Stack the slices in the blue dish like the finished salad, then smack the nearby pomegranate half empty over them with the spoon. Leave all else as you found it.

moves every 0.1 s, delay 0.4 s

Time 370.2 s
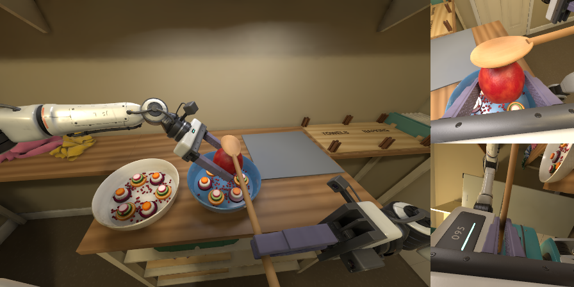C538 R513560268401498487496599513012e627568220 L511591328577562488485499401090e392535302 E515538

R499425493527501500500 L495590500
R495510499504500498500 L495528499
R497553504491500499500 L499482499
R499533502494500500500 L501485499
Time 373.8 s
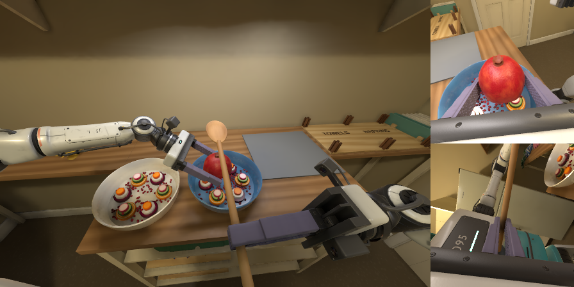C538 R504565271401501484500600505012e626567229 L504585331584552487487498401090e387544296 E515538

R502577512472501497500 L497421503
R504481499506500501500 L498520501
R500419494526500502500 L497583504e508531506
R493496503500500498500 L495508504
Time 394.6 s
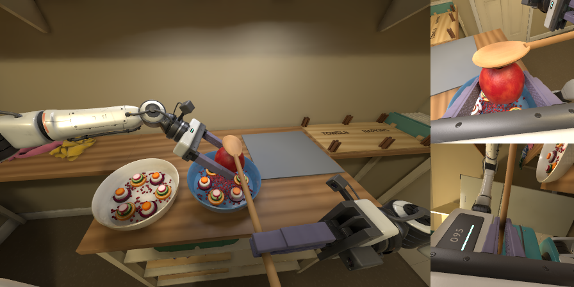C538 R513560269401500488498599511012e627566220 L512588328582556487485498401090e391538301 E515538

R499504501e500499501
Re500498501
hold
R500499500501500500500
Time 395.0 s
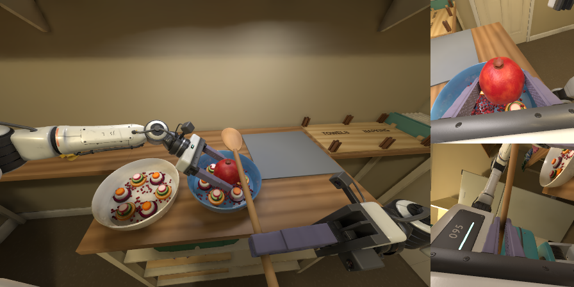C538 R512565269401499488498599514011e627566220 L512596328582556487486498401090e391545301 E515538

R499484498504500501500 L500507500501500501500
R496445492511499502500 L500525500501500505500
R495454491506499501500 L499508500501500507500
R499541504480500498500 L496435501501500504500e496464497
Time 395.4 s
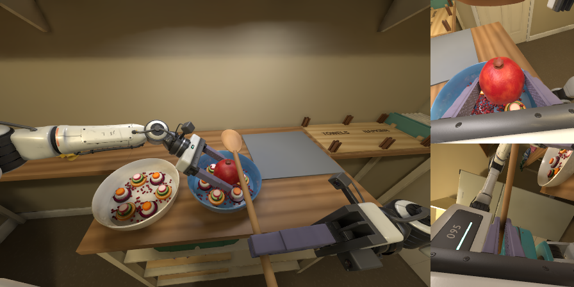C538 R512566269401501488499599515011e628565220 L512596328582556487486498401090e392544301 E515538

R503591512467500497500 L495400501e493455493
R500508499497500501500 L495492499e498495498
R496417490527501501500 L497583499e502536503
R492474497507500497500 L494529499e496517498
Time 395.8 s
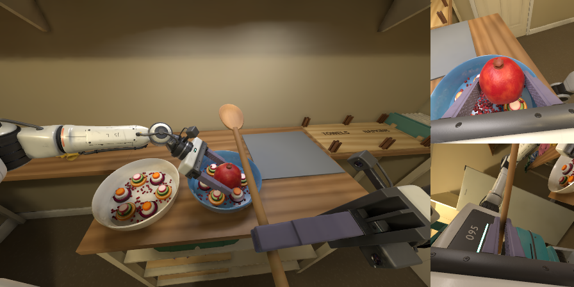C538 R511554267401501487499598519011e629561222 L512597328578561488486498401090e394544302 E515538

R491580509471500495500 L493421500e492472492
R498548504482500499500 L495450500e495478495
R504435492521500503500 L497564499e501523503
R501424494527501501500 L495590500
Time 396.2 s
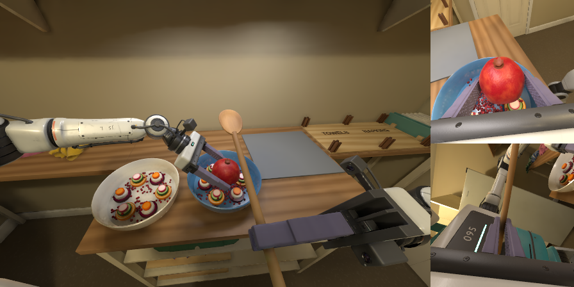C538 R510552267401500487497598522011e629563222 L509599327577562487485497401090e393540301 E515538

R494509499505500499500 L495528499
R495553504492500499500e494517501 L499482500
R498534501494500500500 L501484499
hold
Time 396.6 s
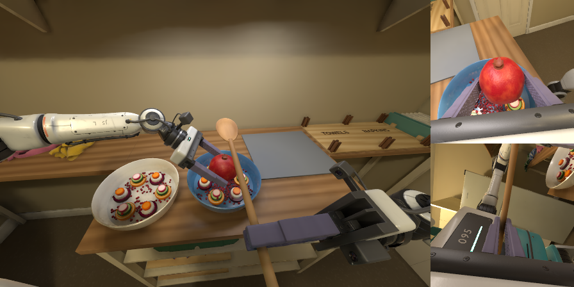C538 R509552268401500487497598521011e627565223 L507598328577562487485498401090e391538300 E515538

R499500500500500499500
hold
R500500500
R498477497505500501500 L500510500
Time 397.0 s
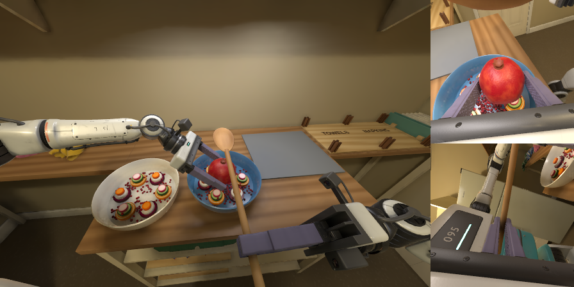C538 R507566269401499487497599516011e626567224 L507595328578562488486499401090e390540300 E515538

R495437492512501502500 L500528500
R496468495501501500500 L499496501
R501562509474501497500 L497418503e493470494
R504582512470500498500 L495411502e493465493
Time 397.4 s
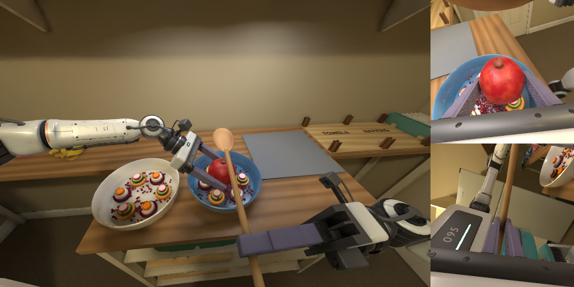C538 R507564269401500487498599516011e626567224 L507596328578562488486499401090e390541300 E515538

R499484498506499501500 L496517500e500504500
R492420492524501499500 L496582502e502532503
R491499502496501495500 L494504502e496505497
R496584511468500494500 L494415502e494469493
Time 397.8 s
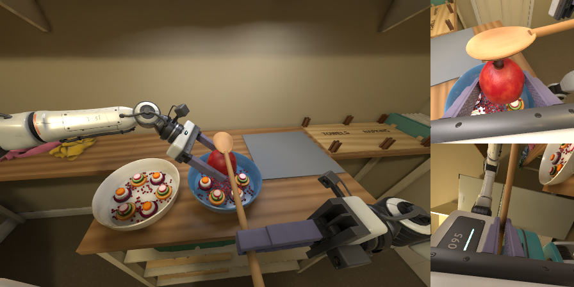C538 R507569270401499488499600501015e627566224 L506580329578562489486500401090e389538299 E515538

R501520502492500500500 L496478501e498490498
R501419494527500503500 L498580502e502531503
R494466500509500499500 L495537503e499516500
R490577511472500496500 L494425503e496474495
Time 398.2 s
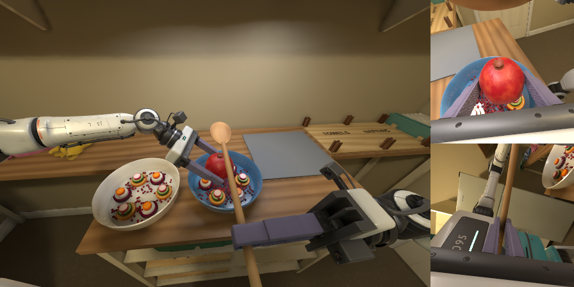C538 R504565271401502488501600504012e627565226 L505584330579561488486499401090e389540298 E515538

R498550506482501499500 L497447502e496479496
R506437495521500503500 L499562501e503523502
R503425497527501501500 L496590502e505535505
R494509500505500499500 L495529500
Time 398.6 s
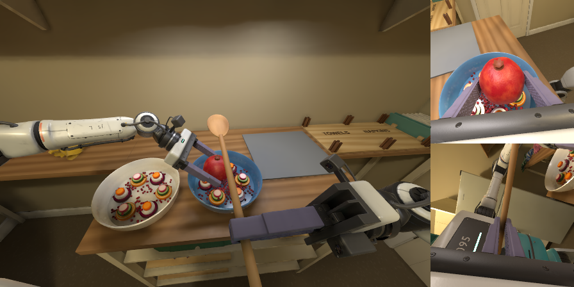C538 R503561271401502488501600508011e627564228 L503588331579560488486498401090e389541297 E515538

R495552504491500500500 L499483499
R498533501 L501484499
R498509500498500499500
L499501500
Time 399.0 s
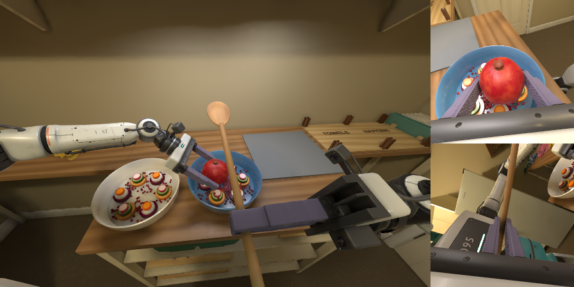C538 R503553272401502488499597522011e627563230 L501601332578561487486498401090e389543298 E515538

R500499500501500500500
R501499500502500501500
hold
R500500500
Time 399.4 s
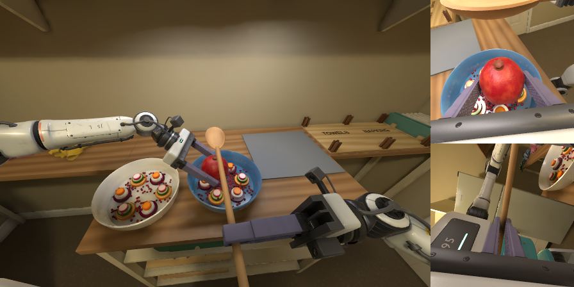C538 R501566273401501488499599513011e624570230 L501595332578562488486499401090e388541298 E515538

R497477497505500501500 L500511500500500501500
R493437492513500502500e504477513 L500529500500500503500
R495470497501500500500e503485508 L499495501
R503567513472500497500e495518495 L497415504500500501500
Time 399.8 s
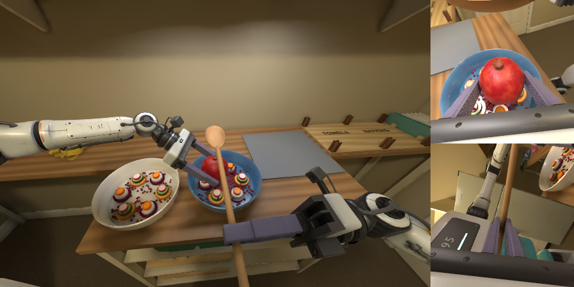C538 R502565273401501488499599515011e624570230 L501596332578562488486499401090e388541298 E515538

R506576514473500498500e492527493 L497418504
R500469498511500502500e501492505 L498530503
R494428495522501500500 L498572504
R493521506489500495500 L495482504
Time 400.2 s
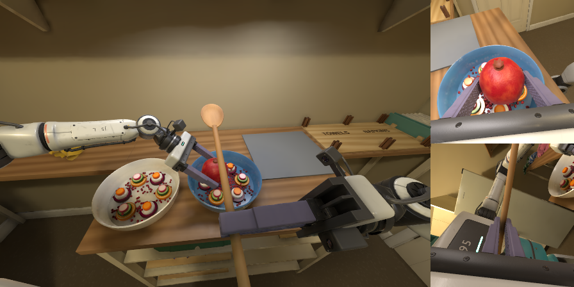C538 R500557272401501488499599515011e625564233 L501594333576564488486498401090e389542298 E515538

R500579514471501495500 L497420505e497471496
R505494502501500501500 L499505503e501498501
R502422496525500503500 L500580503e506528506
R494497505499500498500 L496508505e500503500
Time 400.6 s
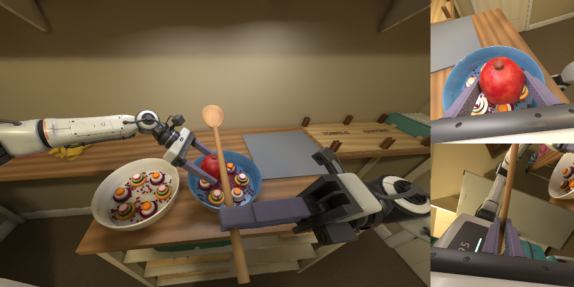C538 R500555274401500488498598518011e625566234 L500596334576563487485497401090e390541298 E515538

R493583514470501495500 L497418505e497471496
R503517504493500500500 L499481504e500492500
R510417495528500503500 L501586504e506532506
R503452498521501501500 L497575502
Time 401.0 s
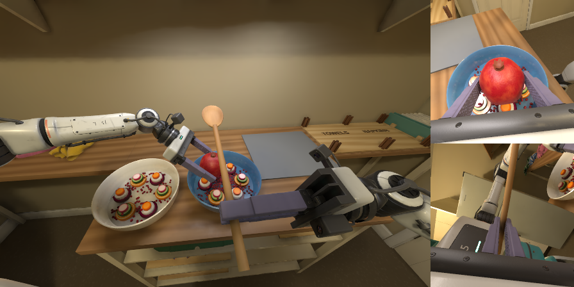C538 R500553276401501488498598519011e624566235 L499598336576564486485497401090e390541299 E515538

R493537503497500499500 L497505500
R494550504490500500500 L500478499
R498522501
hold
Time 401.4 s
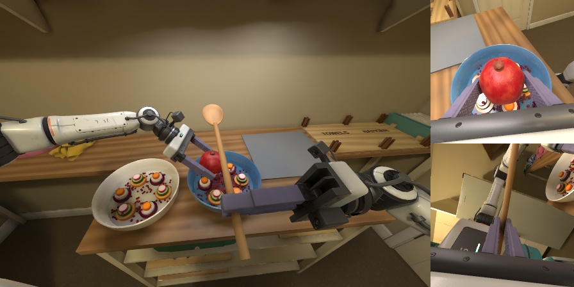C538 R501550278401501488498597523011e623565237 L498601338576564487485497401090e391540300 E515538

hold
hold
R500500500501500500500
R497481498505500501500 L500508500
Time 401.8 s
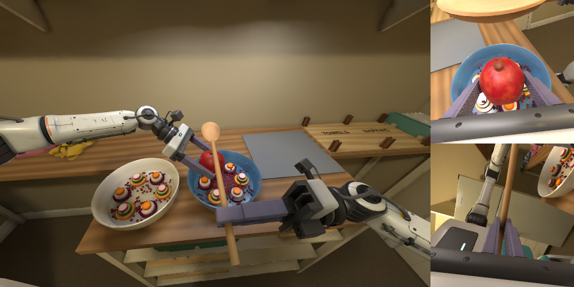C538 R499565280401500488498599514011e621571236 L498596339576564488486498401090e390541299 E515538

R493441493512501502500 L500526500
R495463496503502501500e504482506 L500499501501500500500
R503560512474501497500 L500417504
R508576515472500498500 L500415505
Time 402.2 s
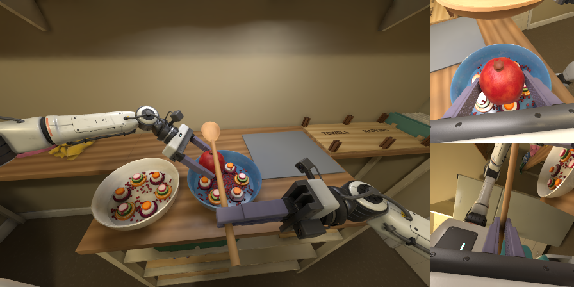C538 R499565280401500488499599515011e621571236 L498596339576564488486498401090e390541300 E515538

R503473500510500502500 L501528504e505507504
R497432497520501499500 L501571505e505525505
R497526508487500495500 L498478505e501492500
R503573513473501495500 L500427505
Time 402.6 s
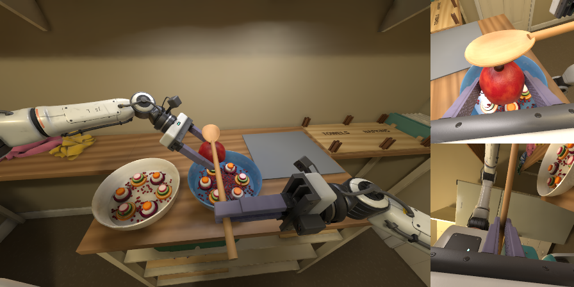C538 R498569282401499489499600501015e621569238 L498580340576564489486500401090e390538299 E515538

R508480500506500501500 L503519503
R504432498521500502500 L502570504
R496524508490500497500e496505502 L498482506e500493502
R498573512474501497500e490522498 L500427505e501469500
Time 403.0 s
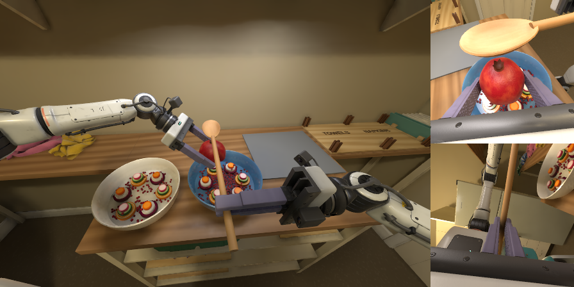C538 R499567284401501490501600501014e621568239 L499580343577563489486500401090e391537300 E515538

R510481499506500502500e502494499 L504519503e506504504
R511423496528500503500e510474502 L503591503e508537507
R499487501511500500500e501495502 L498551501e502521502
R493551505492500499500e492520499 L498490499
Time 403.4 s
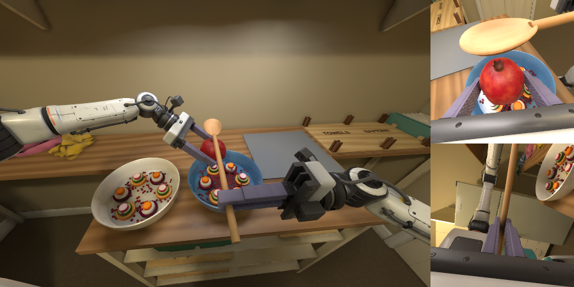C538 R499567286401502490502600501014e621568239 L499581345577563489486500401090e393539301 E515538

R496542502491500500500e493518498 L500482498
R498513500e497505500 L500496499
R499503501e500499501
R500501500501500499500e500499501
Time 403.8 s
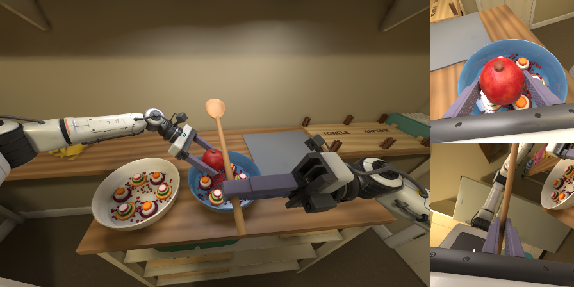C538 R501559286401501490499598519011e622566240 L500598346577563489486499401090e395543303 E515538

R501500499502500500500e500499500
hold
hold
hold
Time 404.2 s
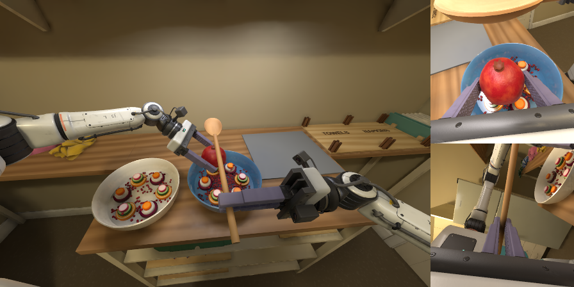C538 R500566287400500490499599514011e619571239 L500596346576564488486499401090e394541303 E515538

R496458495508500502500 L500519500
R493435491511500502500 L500523500499500500500
R500515504488500497500 L501454503
R510592517466501496500 L502395505
R510519506493500502500e500507495 L504478504e504489502
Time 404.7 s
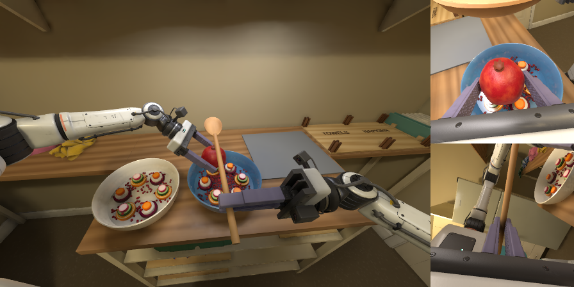C538 R500566287401500490499599515011e619571239 L500596346576564488486499401090e394541303 E515538

R502424494524501502500 L505576502e508528506
R499487503502501497500 L502516504e504508503
R503579513472500495500 L502421504e501469499
R510516504494500500500 L505480503e505490503
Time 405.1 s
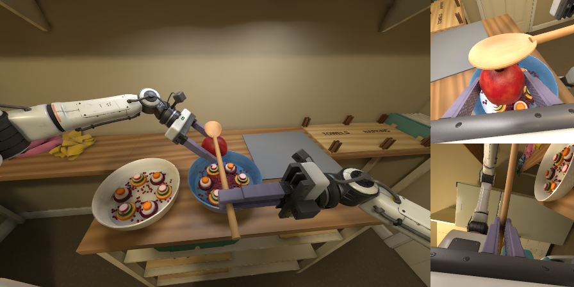C538 R501570288401500490500600500016e619572240 L500580347575565488486498401090e395536303 E515538

R509423493525500503500 L506577502e509532506
R500487503503501498500 L503519503e504509503
R497579512472500495500 L502422503e501468499
R509516502494500500500 L505481501e505491503
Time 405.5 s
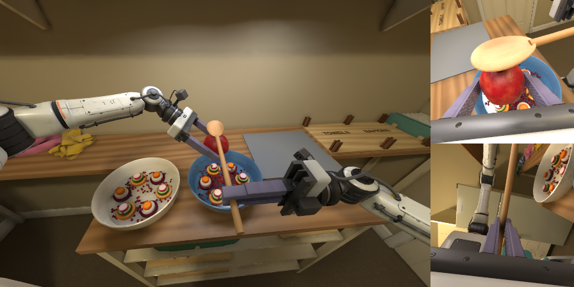C538 R502570290400500490500600500016e619571240 L502579349576564488486498401090e397535304 E515538

R516418493528500504500e506490497 L507587501e509537506
R505458497519500501500e506486498 L501572501
R494541504496500499500e498504499 L498502500
R495548503491501499500 L500480499
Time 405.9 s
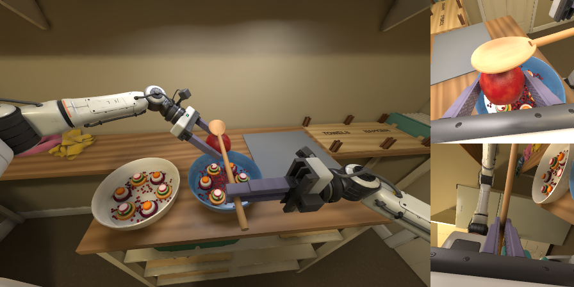C538 R503570292400501490501600499016e619570241 L504579350576564488486498401090e399534305 E515538

R498518501 L501493499
R499503501
hold
hold
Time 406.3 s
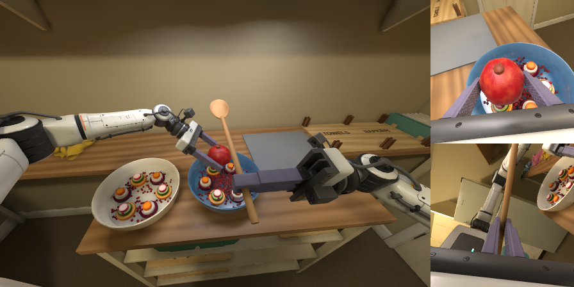C538 R506561291400500490498598518011e621568240 L505597351576564488486498401090e401542307 E515538

hold
R500500500501499501500 L500503511501496501500
L501506524501492502500
L502509537501488503500
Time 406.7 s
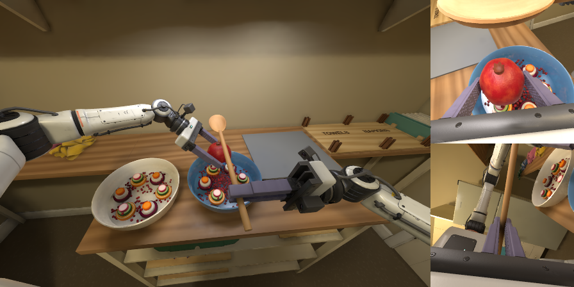C538 R505566291400500491499599515011e620570240 L505595351576564488486498401090e401541307 E515538

R500499500 L503512545501485504500
L502511540502487504500
L501509528502490503500
L500505515
